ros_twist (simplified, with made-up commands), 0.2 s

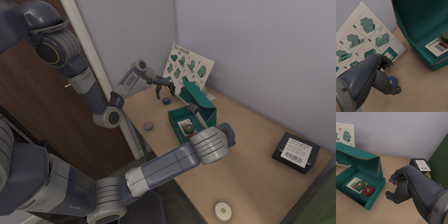R 517 -27 181, -11 51 -85, 98 22 0, 30, tips 15 24 124, 21 69 125, 4 70 125, -12 70 122, -28 72 109. L 423 396 103, 0 -1 -100, -100 -9 0, 72, tips 15 -3 124, 21 -90 126, 4 -90 126, -13 -90 122, -27 -91 109. Base. Camera 330 -366 649, 9 74 -66, 97 -22 -12

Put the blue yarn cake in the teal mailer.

right_twist: {linear: {x: 0.000, y: 0.000, z: 0.000}, angular: {x: 0.00, y: 0.00, z: 0.00}}
right_gripper: {position: 0.030}
right_thumb: {thumb_x: 0.000, thumb_y: 0.000, thumb_z: 0.000}
right_index: {index_x: 0.000, index_y: 0.000, index_z: 0.000}
right_middle: {middle_x: 0.000, middle_y: 0.000, middle_z: 0.000}
right_ring: {ring_x: 0.000, ring_y: 0.000, ring_z: 0.000}
right_little: {little_x: 0.000, little_y: 0.000, little_z: 0.000}
left_twist: {linear: {x: 0.027, y: 0.175, z: -0.043}, angular: {x: 0.00, y: 0.00, z: 0.00}}
left_gripper: {position: 0.072}
left_thumb: {thumb_x: 0.000, thumb_y: 0.000, thumb_z: 0.000}
left_index: {index_x: 0.000, index_y: 0.000, index_z: 0.000}
left_middle: {middle_x: 0.000, middle_y: 0.000, middle_z: 0.000}
left_ring: {ring_x: 0.000, ring_y: 0.000, ring_z: 0.000}
left_little: {little_x: 0.000, little_y: 0.000, little_z: 0.000}
cmd_vel: {linear: {x: 0.000, y: 0.000}, angular: {z: 0.00}}
